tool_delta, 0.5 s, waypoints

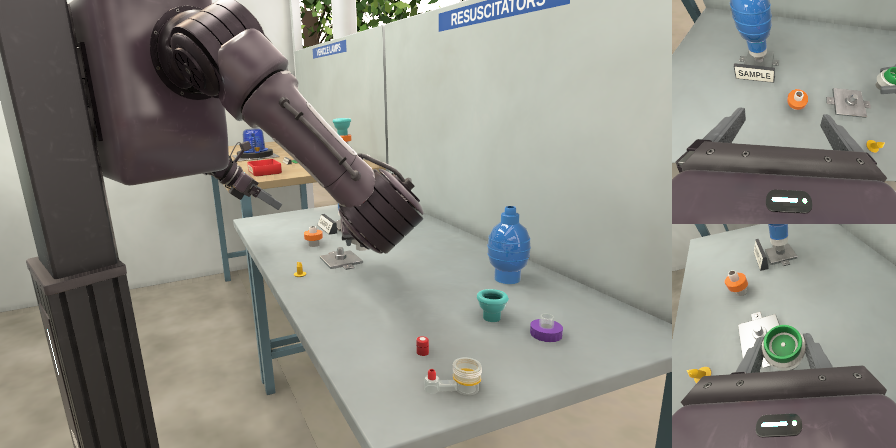R 42 381 1145, -7 60 80, 100 0 9, 54. L -201 312 1333, 71 64 27, 36 0 -93, 110. Base. Camera 1172, -2 28 96, 100 6 0

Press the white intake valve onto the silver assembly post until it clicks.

R526462537500500500490 L500500500 B500500500
